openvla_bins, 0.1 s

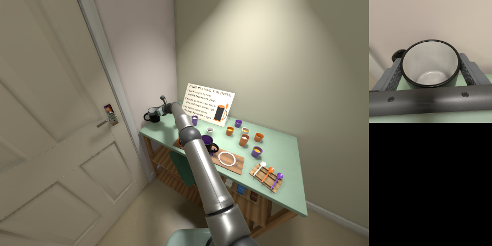R -242 -94 975, -81 5 58, 46 -56 69, 85. Camera 668, 0 -78 -63

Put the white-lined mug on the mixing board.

135 118 113 128 126 126 173
